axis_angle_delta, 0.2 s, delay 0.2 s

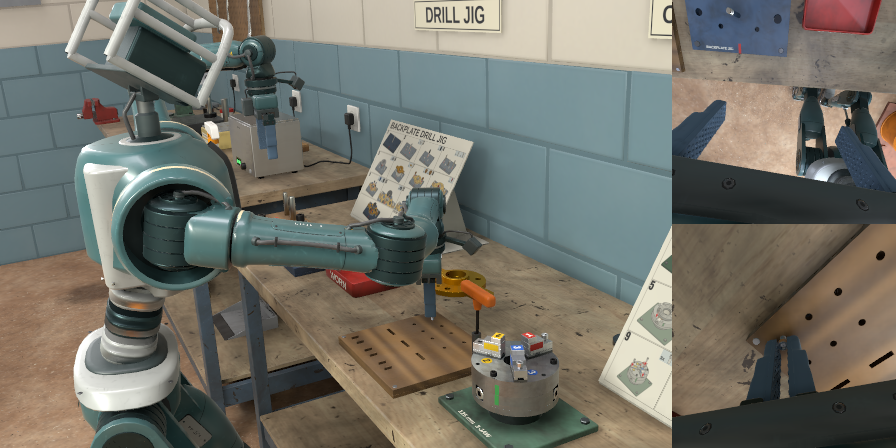R 497 -44 39, 1 0 -100, -37 -93 0, 9. L 269 318 312, 0 0 -100, 0 -100 0, 110. Base. Camera 48 -1234 628, 22 93 -31, 97 -25 -7

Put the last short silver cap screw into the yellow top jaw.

right position: -0.1 -0.3 4.0; gripper: 0.0
base: 0.0 0.0 0.0
